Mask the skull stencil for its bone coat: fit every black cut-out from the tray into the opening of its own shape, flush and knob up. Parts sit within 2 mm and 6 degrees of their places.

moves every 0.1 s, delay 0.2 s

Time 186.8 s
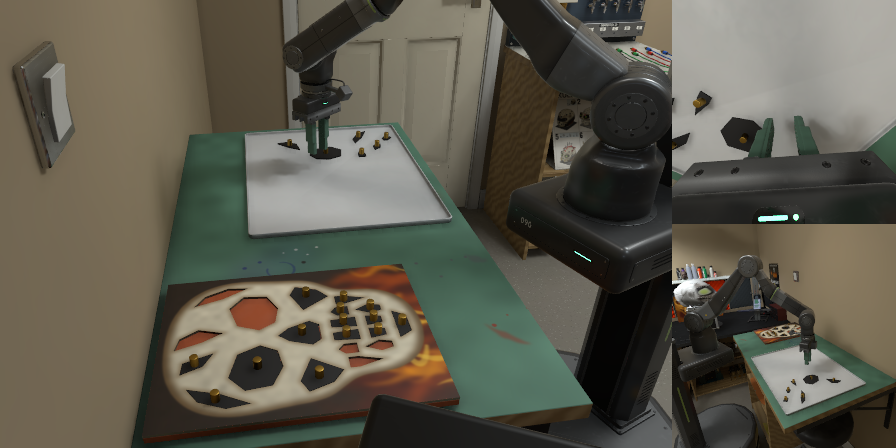C530 R490628563500600499433499425026e543509517

R506505528
R504502516501501500500
R502500507
hold
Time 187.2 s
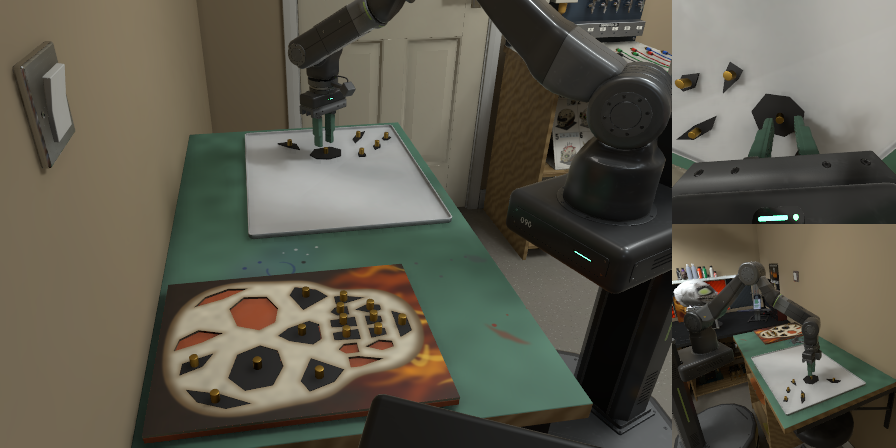C530 R492631577500600500431500428026e543514525

hold
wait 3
R501499498
hold
hold
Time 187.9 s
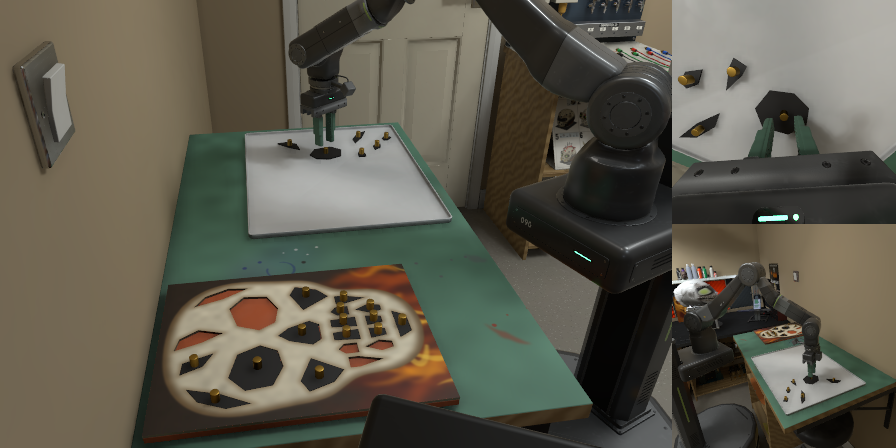C530 R492631578500600500431500428026e543514526

hold
R501505500
R501510500
R500511500
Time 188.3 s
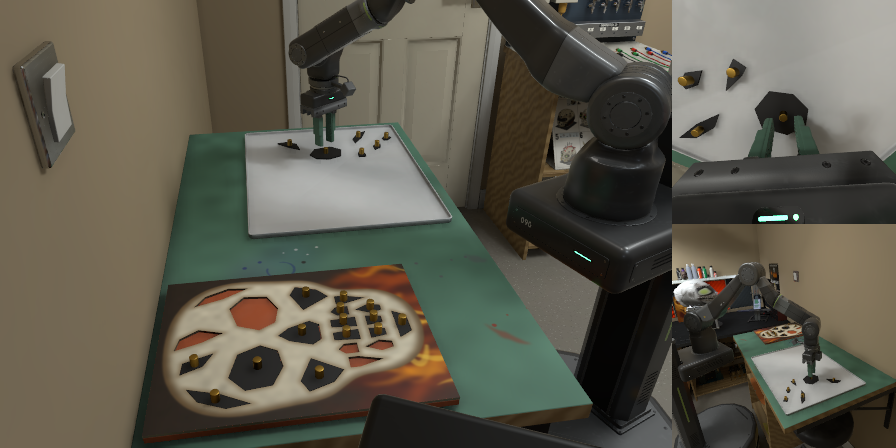C530 R492632577500600500431500428026e543515526

R500509500500500501474
R501506499
R501503499
hold
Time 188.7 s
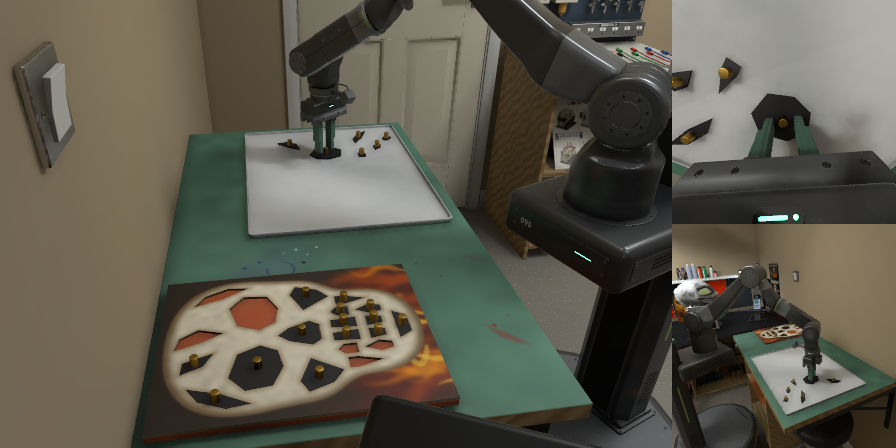C530 R492636578500600500431500428025e542517527

hold
hold
R501493500
R501486499
R500481494500499500500
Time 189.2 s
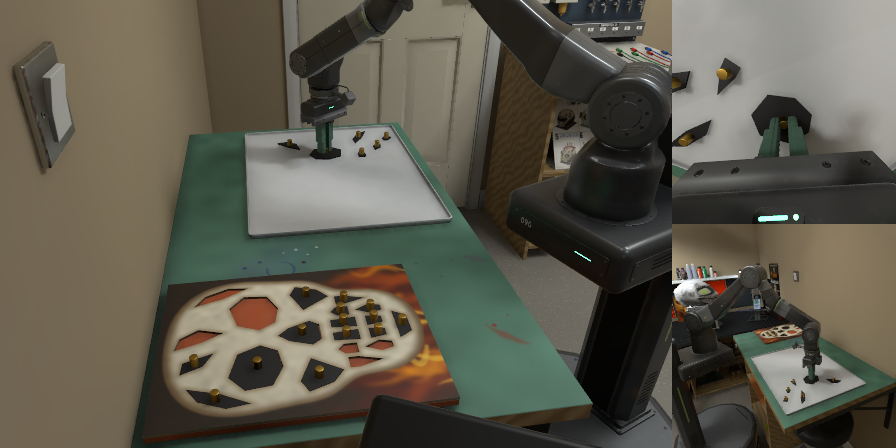C530 R492635578500600500431500428010e542517526

R499480487500497500500
R497480476500493500500
R495482465500490500500
R493486452500486500500
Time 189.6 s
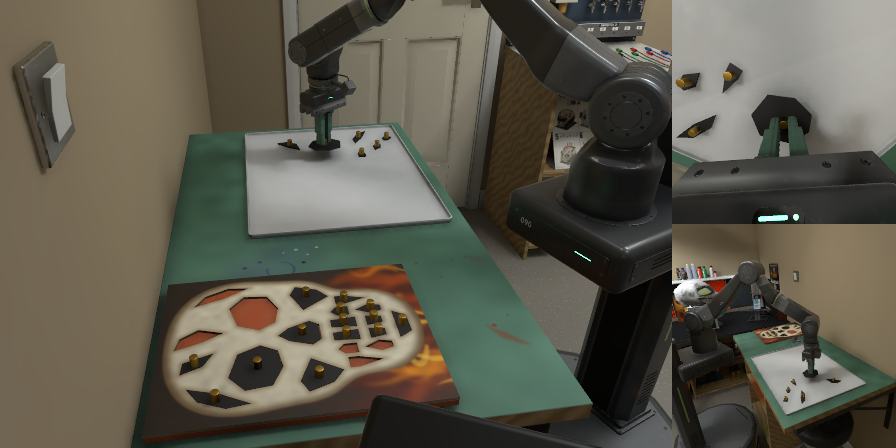C530 R491627572500600500435500424010e544510522

R492490443500483500500
R491494438500482500500
R491498437499482500500
R491500436499481500500
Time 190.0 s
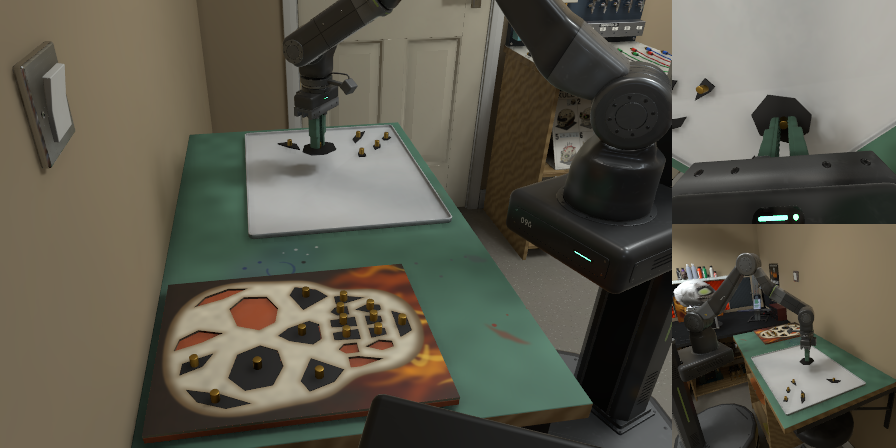C530 R488623548500600500454500411010e544502508

R491499436500481500500
R491499436500481500500
R490499437499482500500
R491499437499482500500
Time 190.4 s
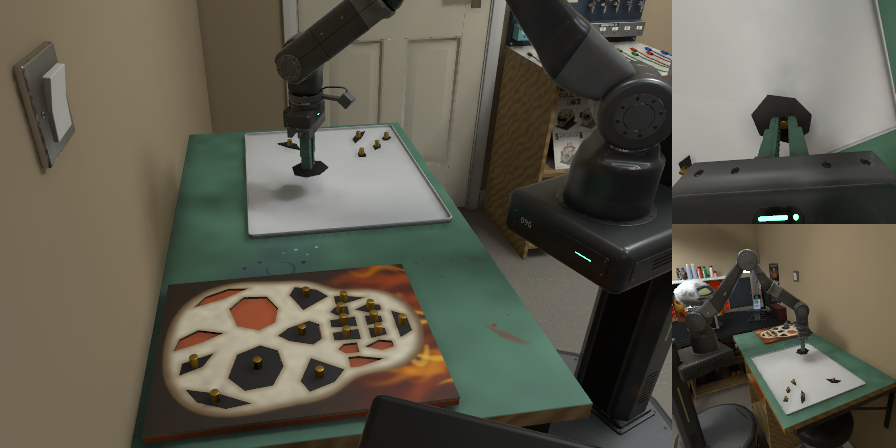C530 R483623520500600500482500402010e543499492

R491499437500481500500
R491499436500481500500
R491499436499481500500
R491499437499481500500
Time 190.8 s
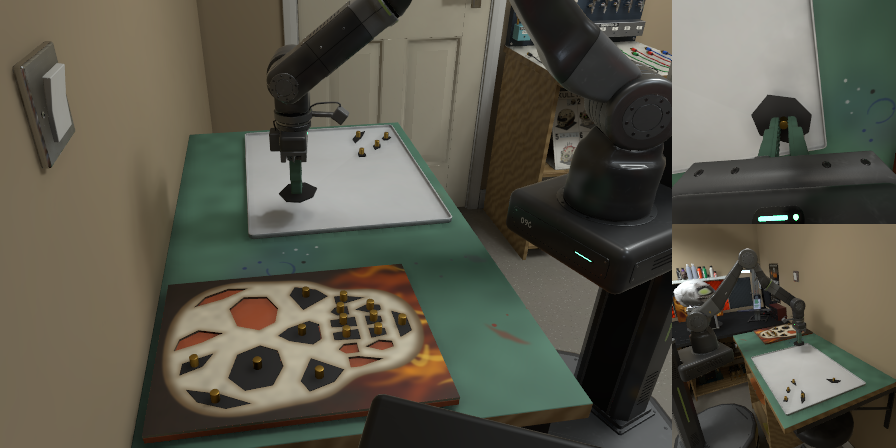C530 R479623493500600500510500401010e542498476

R491499437500482500500
R491499436500482500500
R491500436499481500500
R490501437499481501500
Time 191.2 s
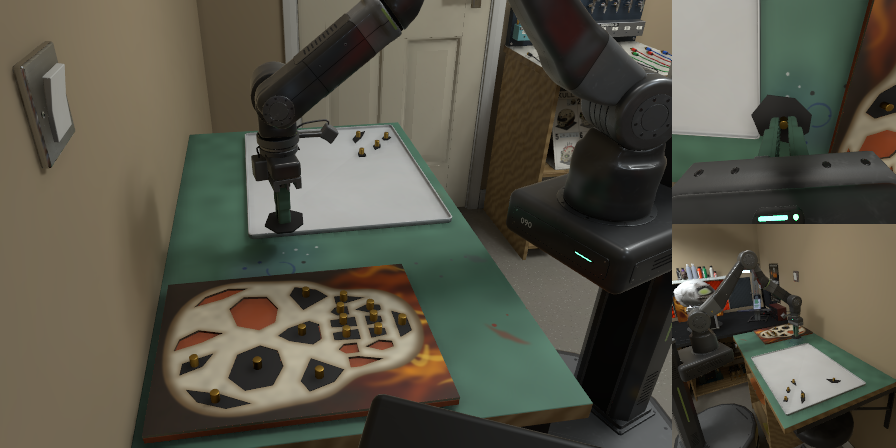C530 R475623465501600501537500407010e541500461

R490504438499482501500
R491506440499483500500
R493508445500484500500
R494508455500487501500
